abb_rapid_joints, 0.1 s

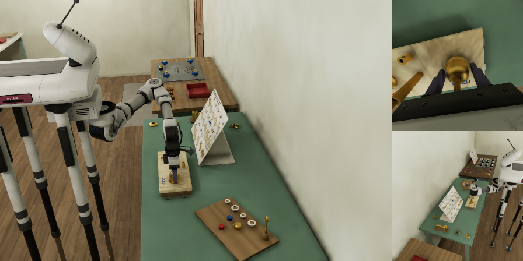R joints -52 102 96 140 87 77 93, 536 -92 72, 0 0 -100, 0 -100 0, 60. Torso joints 673. Base. Camera 474 -1448 1027, 11 88 -47, 99 -14 -3
MoveAbsJ [-52.2,102.4,96.2,140.4,86.7,76.5,93.1], vmax, fine, tool0;
g_MoveTo 59.6;
Set_torso [672.9];
Set_base [0.0,0.0,0.0];

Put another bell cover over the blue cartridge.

g_MoveTo 63.0;
Set_base [0.0,0.1,0.0];
